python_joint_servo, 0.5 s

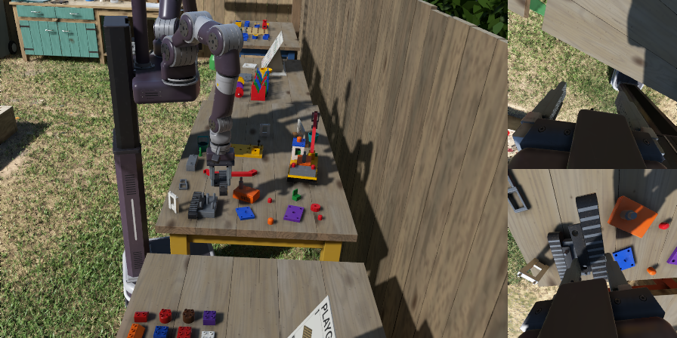R joints 67 51 31 110 -2 -12 -145, 162 -429 900, 1 1 -100, 98 -18 0, 46. L joints 66 22 30 101 0 26 -66, 208 514 1071, 0 0 -100, 0 -100 0, 94. Torso joints 884. Base. Camera -118 -1798 1677, 25 85 -46, 96 -26 4
right.servo_j([1.176, 0.889, 0.540, 1.927, -0.035, -0.212, -2.531])
right.gripper.move(0.046)
left.servo_j([1.145, 0.392, 0.528, 1.768, 0.001, 0.456, -1.145])
left.gripper.move(0.094)
torso.move(0.884)
base.move(0.000, 0.000, 0.000)

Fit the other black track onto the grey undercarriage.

right.servo_j([1.268, 1.000, 0.450, 1.733, -0.034, -0.042, -2.515])
right.gripper.move(0.036)
left.servo_j([1.145, 0.393, 0.528, 1.768, -0.001, 0.455, -1.144])
